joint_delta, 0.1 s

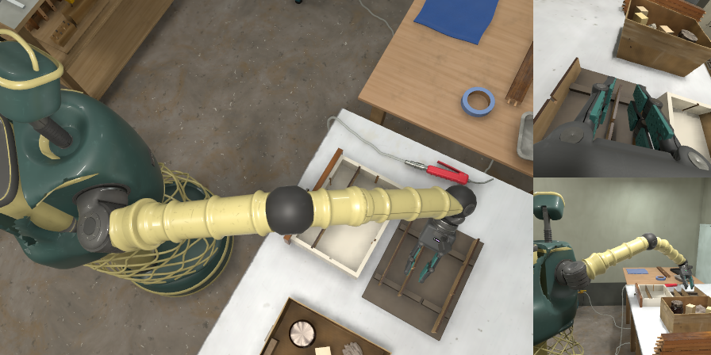R joints 113 18 5 52 129 100 137, 834 -572 925, -60 -52 -60, -66 75 1, 32. Torso joints 559. Base. Camera 509 -656 2260, 1 35 -94, 95 -30 -11

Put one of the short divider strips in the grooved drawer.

R489499502494501497502500 B500500500
